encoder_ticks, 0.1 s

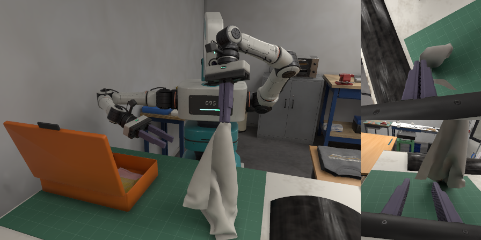R joints 100 89 -99 125 -27 39 -68, 407 -154 197, 30 91 -29, 95 -31 0, 48. L joints 134 12 -100 63 -74 90 22, 579 66 364, 50 0 -87, -41 -88 -23, 2. Torso joints 402. Base. Camera 1319 63 629, -92 -16 -34, -17 99 -1
3185,3058,916,3474,1738,2487,1280,48,3576,2180,905,2763,1207,3071,2299,2,402,0,0,2048

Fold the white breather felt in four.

3159,3054,902,3466,1811,2477,1184,48,3613,2166,917,2732,1218,3123,2275,4,402,0,0,2048
